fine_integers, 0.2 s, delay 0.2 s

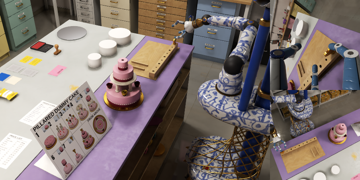R 570 -393 159, 83 3 -55, -55 -2 -83, 85, tips 0 -51 147, 44 25 146, -44 25 146. Base. Camera -163 1659 1245, 37 -71 -60, -88 -47 0
56978,-39298,15863,-16502,15883,-8540,8506,0,-5062,14669,4356,2536,14640,-4387,2514,14649,0,0,0

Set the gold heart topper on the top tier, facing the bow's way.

56813,-40802,15430,-16332,15909,-8721,8513,0,-5094,14663,4398,2495,14617,-4379,2557,14619,-3,17,0
